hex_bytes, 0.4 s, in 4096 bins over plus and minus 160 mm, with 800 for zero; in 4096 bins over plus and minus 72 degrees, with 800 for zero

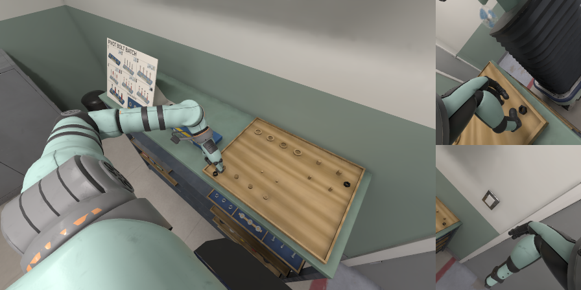R 506 75 -24, 0 100 0, 64 0 76, 81, tips 13 -10 103, 18 89 104, 3 90 105. L -43 527 329, 0 100 0, -68 0 73, 13, tips 14 -21 91, 14 -57 92, 5 -36 62. Base. Head 40 47. Camera 582, -4 77 63, 100 6 0

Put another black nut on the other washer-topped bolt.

80080080080080080000080080080080080080080080080080A7E08648017FA817D63800800800800800800800800800800800800800800
